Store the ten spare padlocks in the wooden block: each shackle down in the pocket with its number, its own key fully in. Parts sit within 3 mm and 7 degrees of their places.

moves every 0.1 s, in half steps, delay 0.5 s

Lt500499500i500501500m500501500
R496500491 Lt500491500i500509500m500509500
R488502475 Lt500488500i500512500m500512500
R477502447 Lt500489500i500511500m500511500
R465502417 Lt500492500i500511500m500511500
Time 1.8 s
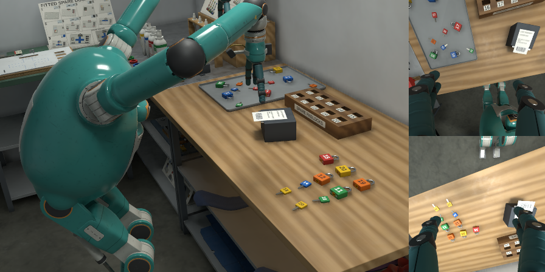C526 R528637598500600500489500599126t500425646i512574647m488574647e483591541 L511615712499600500512501401126t500575645i512426647m488426647e450580745

R455504395 Lt500493500i500511500m500511500
R450506384 Lt500494500i500511500m500511500
R445506384e416526420 Lt500494500i500511500m500511500
R438504388 Lt500494500i500511500m500511500
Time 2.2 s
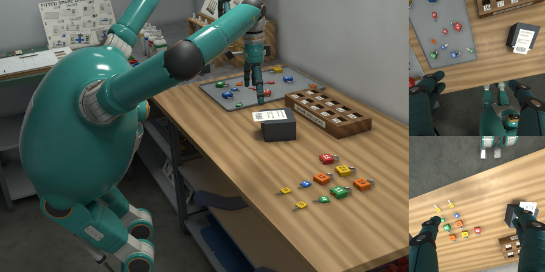C526 R526637595500600500489500599126t500425646i512574647m488574647e481591538 L511616712499600500512500401112t500565646i512436647m488436647e450580745

R425504398 Lt500493500i500511500m500511500
R414504412 Lt500492500i500511500m500511500
R403504422 Lt500491500i500512500m500512500
R393504429 Lt500491500i500505500m500505500
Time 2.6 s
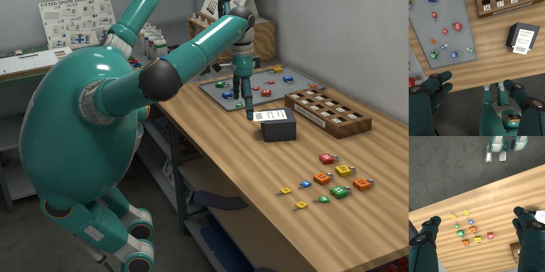C526 R515638568500600500489500599126t500425646i512574647m488574647e463598517 L511616712499600500512500401088t500556646i512450647m488450647e450580745

R390504430e389548471 Lt500491500i500505500m500505500
R389504433e377536483 Lt500490500i500503500m500503500
R392502436e369522498 Lt500500499
R399502439e367510514 Lt500490498i500510498m500510498
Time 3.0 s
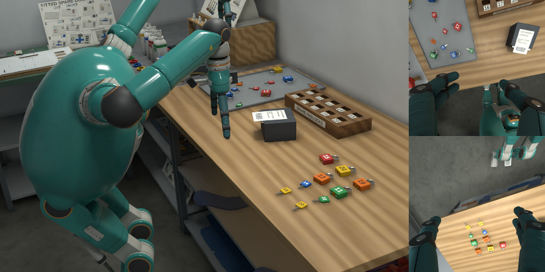C526 R496639548500600500489500599126t500425646i512574647m488574647e442608504 L511615712499600500512500401066t500547646i512464647m488464647e450580745

R420502452e390502521 Lt500495500i500501500m500501500
R447500467e427498519 Lt500495500
R472500482e461498512
R490500494
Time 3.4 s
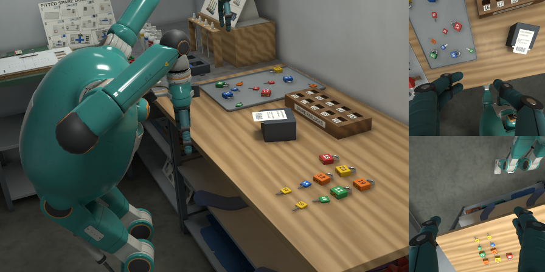C526 R475640535501600501489500599126t500425646i512574647m488574647e422615499 L511615712500600500512500401052t500537646i512468647m488468647e450580745

hold
hold
B500500499
B500504491
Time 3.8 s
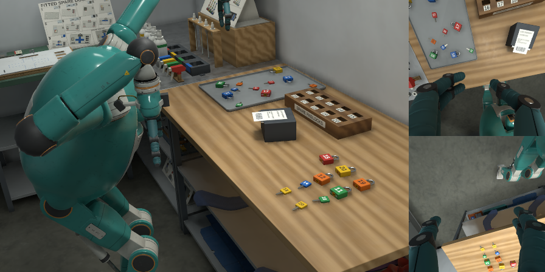C526 R459640526500600500489500599126t500425646i512574647m488574647e398617503 L511615712500600500512500401045t500532645i512470647m488470647e450580745

B500509478
B501515463
B502520451
B502525441
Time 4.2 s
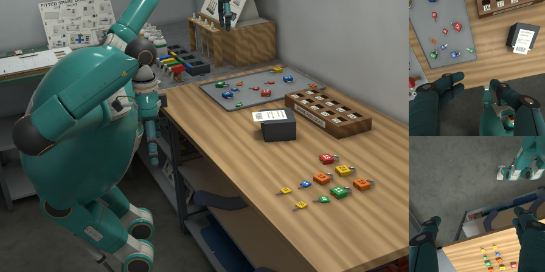C526 R459640526500600500489500599126t500425646i512574647m488574647e396617504 L511616712499600500512500401046t500532645i512470647m488470647e450580745

B503527434
B503529429
B503529428
B503528431
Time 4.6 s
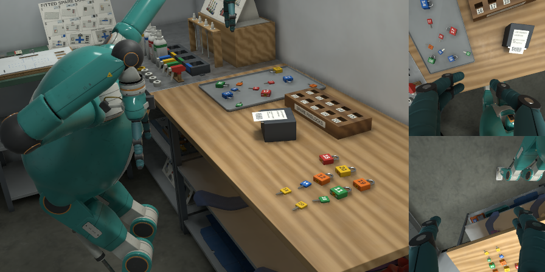C526 R449641525500600500497500600126t500425646i512574647m488574647e388617508 L517615706500600501504501400046t500532645i512470647m488470647e456580745

B503525438
B502522446
B501517457
B501512470
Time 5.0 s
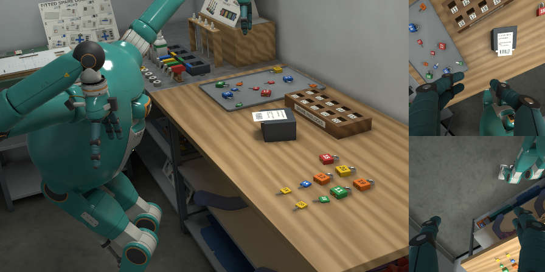C526 R426640529500600500517500598126t500425646i512574647m488574647e363617523 L530615692499600501483501401046t500532645i512470647m488470647e477580742

B500506485
hold
hold
hold
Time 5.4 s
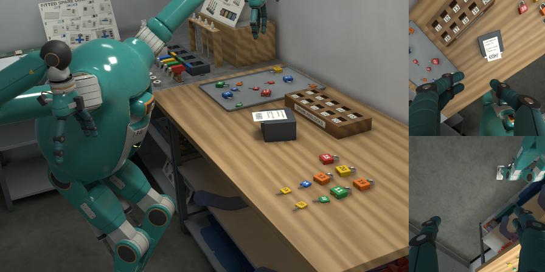C526 R407640536500600500535500594126t500425646i512574647m488574647e343617543 L538616678500600501466500406046t500532645i512470647m488470647e497580736

hold
L502502504
L504508514503494501500
L511518528504484500500
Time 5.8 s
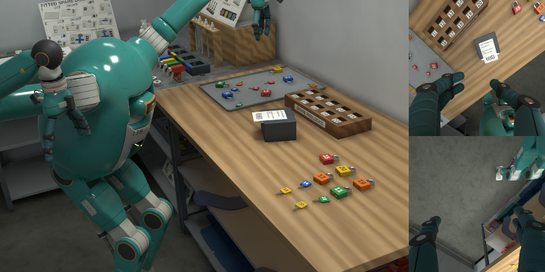C526 R402640538500600500539500592126t500425646i512574647m488574647e337617549 L539615674500600501462501408046t500532645i512470647m488470647e502580733

L521532554509472500500
L530546579513462500500
L535556594515456499500
L536560600516452497500e494524543
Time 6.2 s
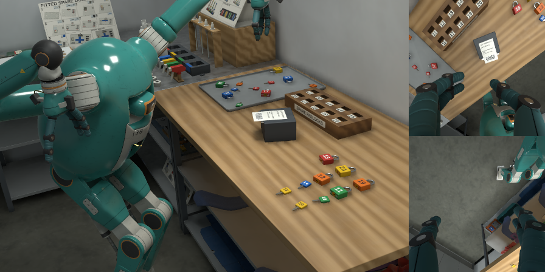C526 R402640538500600500539500592126t500425646i512574647m488574647e337617549 L540616675500600501462501407046t500532645i512470647m488470647e502580733

L537560602517450494500e492522539
L537558602517450494500e495526536
L538560604519450493500e497528532
L540562603518450491500e498526528
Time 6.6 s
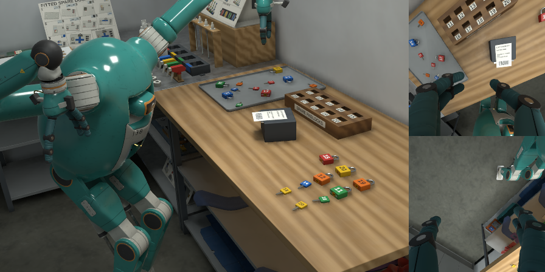C526 R402640538500600500539500592126t500425646i512574647m488574647e337617549 L545624688498600508485508401046t500532645i512470647m488470647e502584739

L539562601519452489500
L537560602520452486500
L537560602519452484500
L539560601519454484500
